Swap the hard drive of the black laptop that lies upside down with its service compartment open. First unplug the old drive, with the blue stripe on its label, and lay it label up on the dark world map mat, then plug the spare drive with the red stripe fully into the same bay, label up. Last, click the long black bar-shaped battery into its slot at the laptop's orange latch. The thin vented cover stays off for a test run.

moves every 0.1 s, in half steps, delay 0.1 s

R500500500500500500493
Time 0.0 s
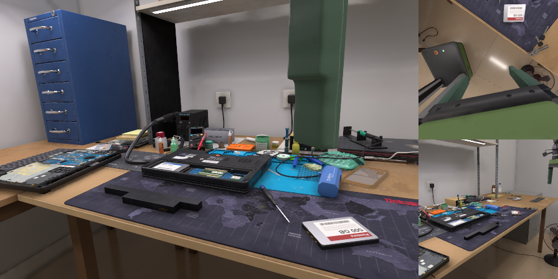C513 R532506288500600500594500533110e508439279

R493500517500502500500
R483500541500506500500
R470500574500512500500
R457500604500516500500
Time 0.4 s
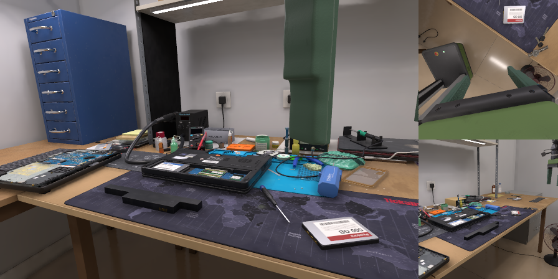C513 R530506293500600500595500531103e507439283

R449500624500520500500
R445500633500522500500
R444500637500522500500
R443500639502522501500
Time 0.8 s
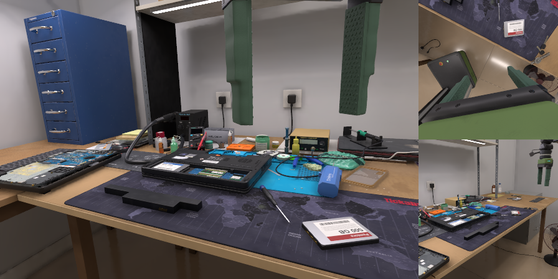C513 R522506312500600499598500520103e500439300

R443500639502522501500
R445500639502522501500
R445500639502522501500
R443500639502522501500
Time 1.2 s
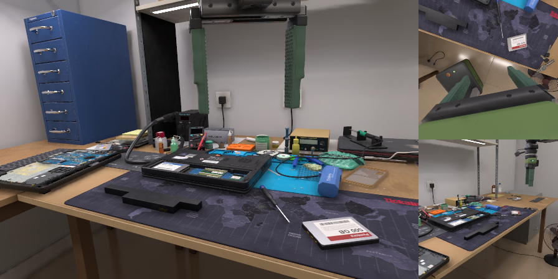C513 R513506334500600499600500508103e494439318

R443500639502522501500
R443500639502524501500
R443500639502524501500
R443500639502522501500
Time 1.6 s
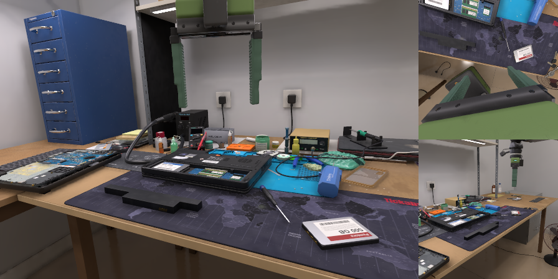C513 R504506355500600500600500495103e487439337

R443500639502522501500
R443500639502522501500
R443500639502522501500
R443500639502522501500
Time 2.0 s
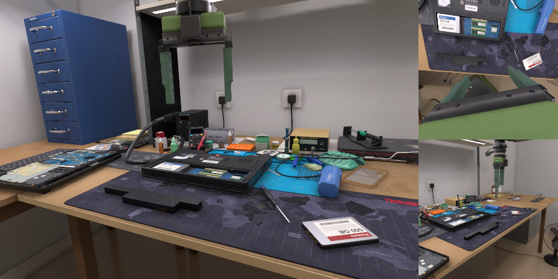C513 R495506377500600500599500483103e481439357

R443500639502522501500
R443500639502522501500
R443500639502522501500
R444500637500522500500
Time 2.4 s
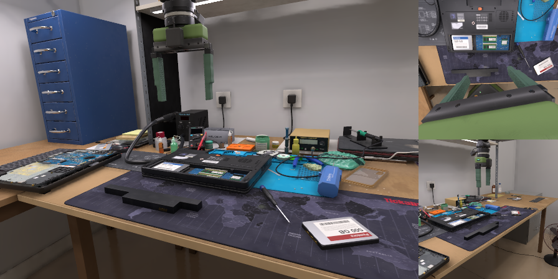C513 R487506399500600500596500471103e474439377

R446500638500522500500
R446500638502522501500
R447500629502520501500
R453500615502518501500
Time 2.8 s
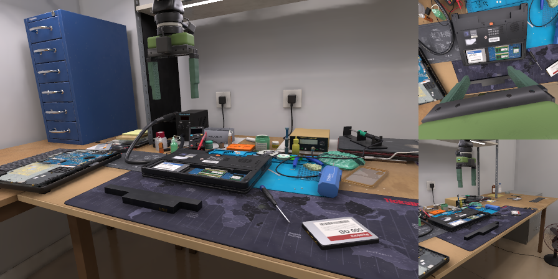C513 R478506420500600500592500460103e468439397

R463500591502514501500
R473500567502512501500
R483500543
hold
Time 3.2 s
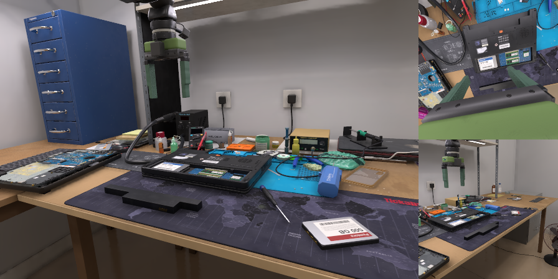C513 R473506432500600500589500454103e464439409

hold
hold
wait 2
R500506500e500508500
R500518500e499518502
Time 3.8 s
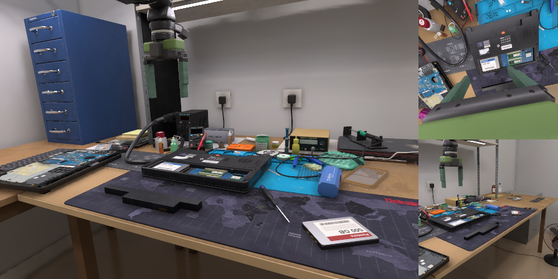C513 R472506433500600500588500453103e464439410

R500534500e499534502
R500550500e499548502
R500564500e499556502
R500574500e499562502
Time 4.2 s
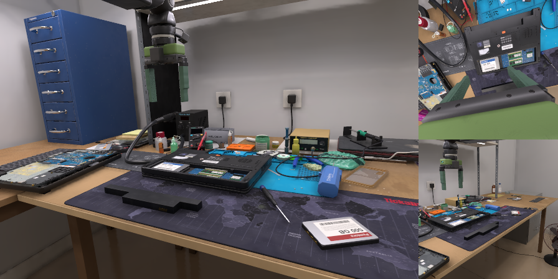C513 R472511433500600500588500453103e463446410

R500576500e499562502
R500576500e499562502
R500576500e499562502
R500576500e499562502
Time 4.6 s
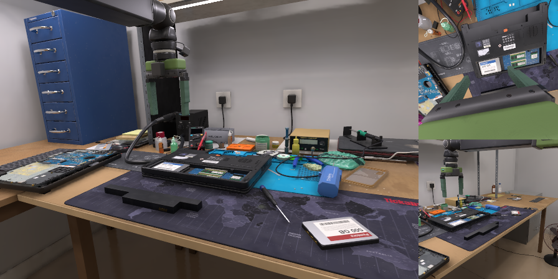C513 R472521433500600500588500453103e463456410

R500576500e499562502
R500576500e499562502
R500574500e499562502
R500576500e499562502
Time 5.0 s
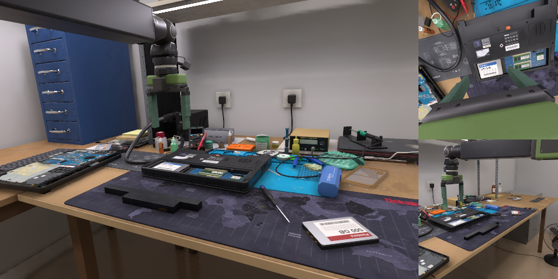C513 R472531433500600500588500453103e463466410

R500576500e499562502
R500574500e499562502
R500572500e499562502
R500566500e499562502
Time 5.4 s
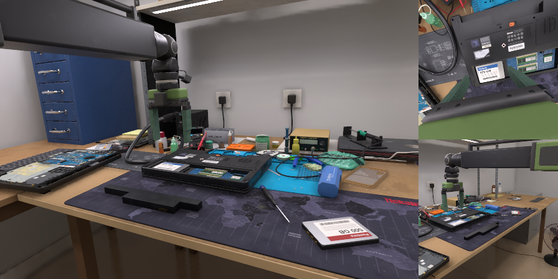C513 R472541433500600500588500453103e463476410

R500554500e499554502
R500536500e499538502
hold
R500506500
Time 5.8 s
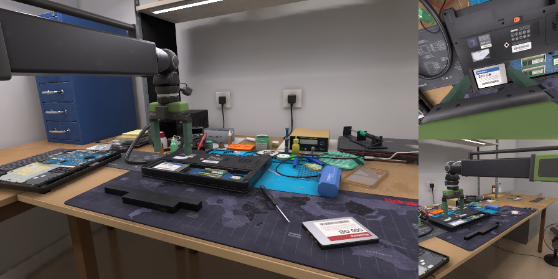C513 R472549433500600500588500453103e463483410

hold
hold
R501500498
R500500496
hold
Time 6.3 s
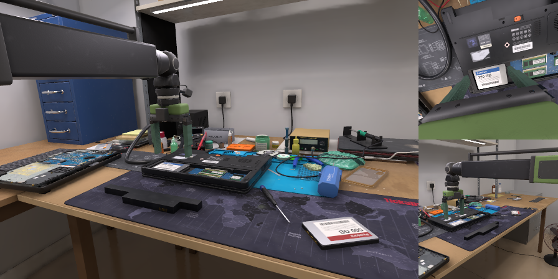C513 R472550433500600500588500453103e464483410

hold
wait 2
R500500496
R501500492
R502500490
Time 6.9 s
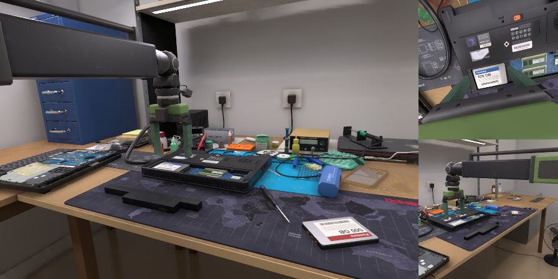C513 R472550432500600500588500453103e463483409

hold
hold
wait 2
R500504500
R500518500e499518502
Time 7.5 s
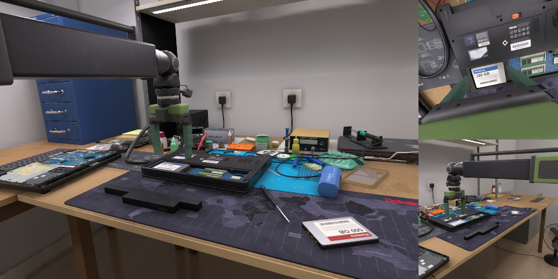C513 R473550431500600500588500453103e464483408

R499534502e499534502
R499546502e499546502
R499546502e499546502
R500534500e500534500
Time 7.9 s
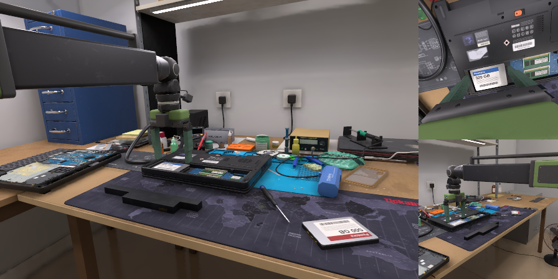C513 R473556431500600500588500453103e464489408

hold
hold
hold
hold
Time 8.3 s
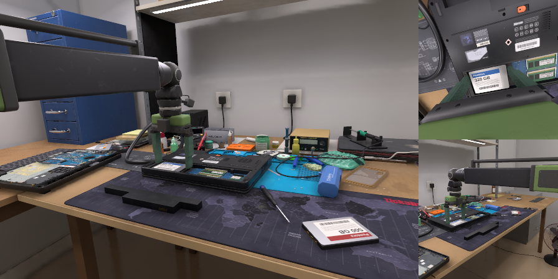C513 R473557431497600502588504453103e465491407

hold
R500504500494500493497
R497504501494500493490
R497504501
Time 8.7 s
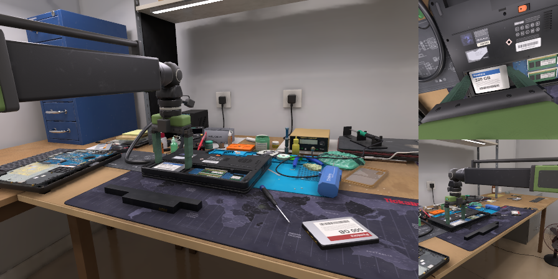C513 R473557431496600502588504453097e466491407

R492504503497500492493
R491502505496500494500
hold
R489502506
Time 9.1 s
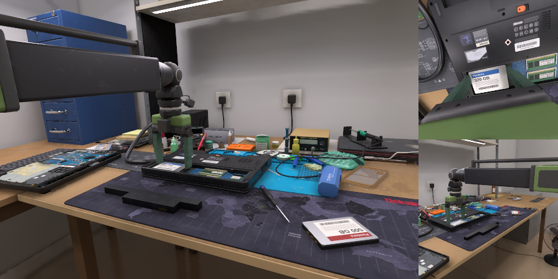C513 R473558431497600502588504453096e465491407

R489502506496500494504
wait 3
R489502506
hold
hold
R486502507496500494490
hold
R484502508
hold
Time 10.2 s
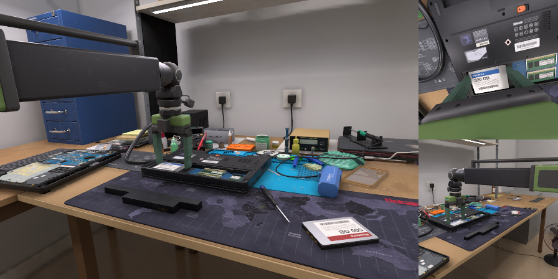C513 R472558431497600502588504453096e465491407

R483504510
R486504507497498497495
hold
hold
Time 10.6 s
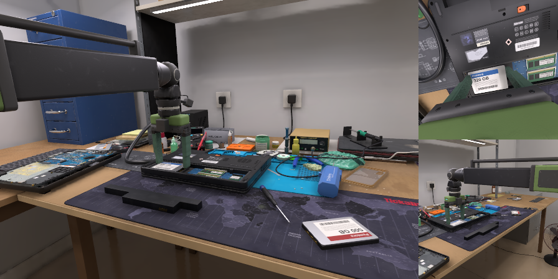C513 R472557432498600502588503453092e464491408

hold
R488504508497498497505
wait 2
R491504505
R494504504
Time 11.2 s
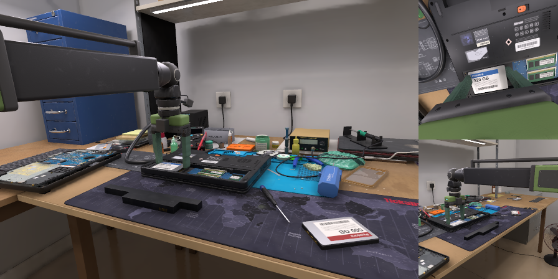C513 R472557432498600502588503453092e464491408

R496504505
hold
hold
R496502505
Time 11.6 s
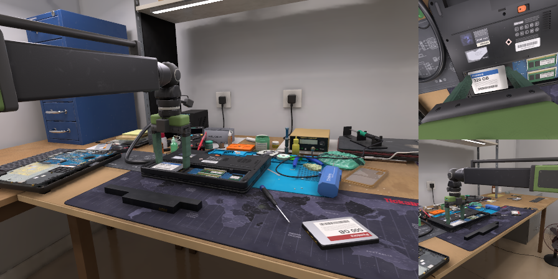C513 R472557432497600502588503453092e464491408

R496496505e488492508
R496492505e488488508
R496492505
hold
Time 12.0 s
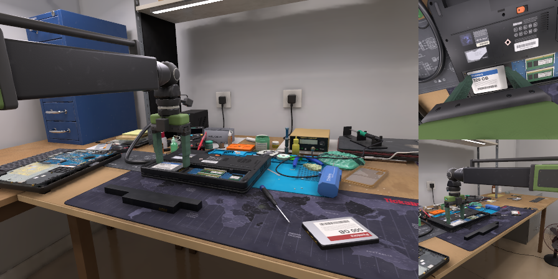C513 R472557432500600500588500453088e463490408

hold
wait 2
R496498505501506507500
R500498506500512511500
R501498507495514513500
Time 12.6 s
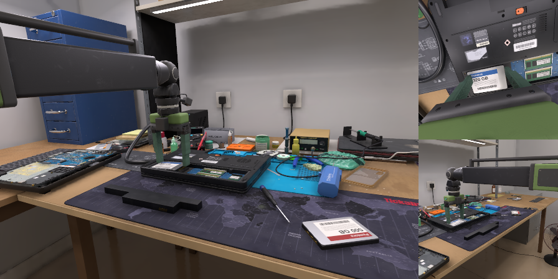C513 R472556432499600500588501452088e464489409

R501498507491512511500
R498498506487508510500
R498496506487504510500
R497496503487502512500
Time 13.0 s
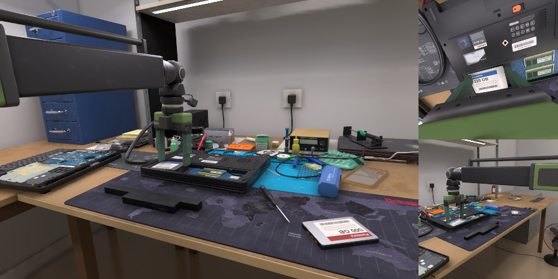C513 R473556432493600495584503447088e468489413

R497494503487500512500
R497494503485500511500
R495494502485498509500
R495494502487496510500
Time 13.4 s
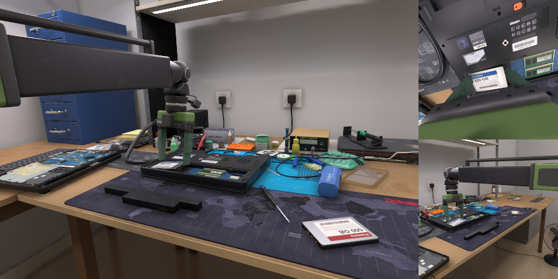C513 R473555432488598487584504446088e471489418

R494494500491490507500
R492496494494478504500
R491498490496464500506
R493498484496454498500
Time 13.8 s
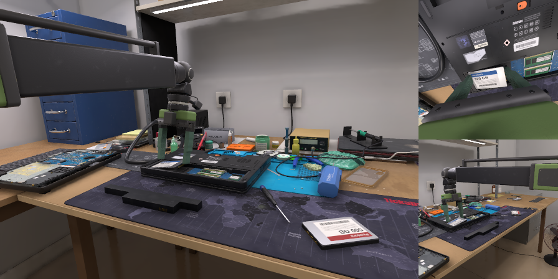C513 R472554432486597481587503452087e472489421

R493500484498452499500
R496500490498464499500
R496500494500478500500
hold
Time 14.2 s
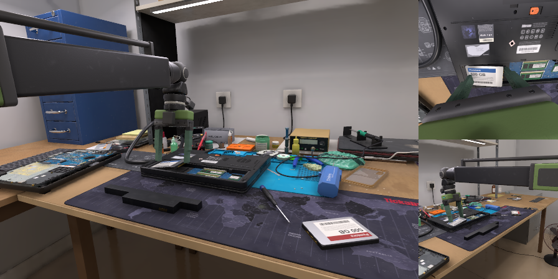C513 R472554429492597478596501472084e468489421

hold
hold
hold
R497500497500484500500
R497500492501468498506
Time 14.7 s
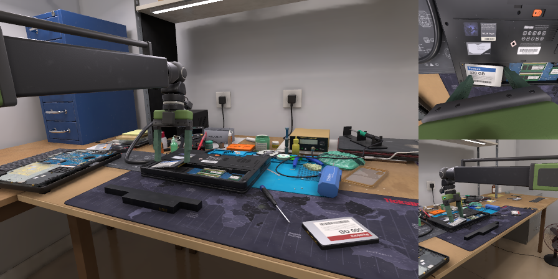C513 R472554429493597477597501474084e468489421

R499500487499454497500
R497500486501450498500
R500500485500448500500
R502500486500448504500
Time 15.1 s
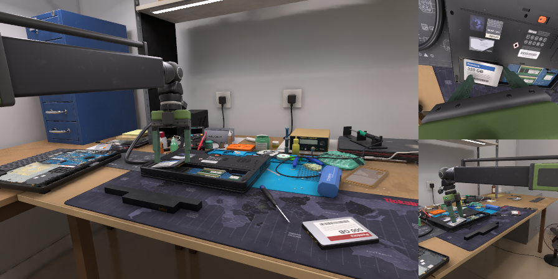C513 R473554427500597476600499496081e464489419

R503500486500448506500
R503500486499448508500
R505500487500448506500
R505500487500448506500
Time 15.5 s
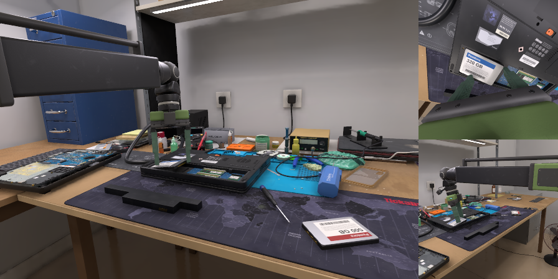C513 R474554424504597476597502523081e462489416

R505500487499448502500
R506500490501450498500
R503500493502462496500
R499500497501476498510
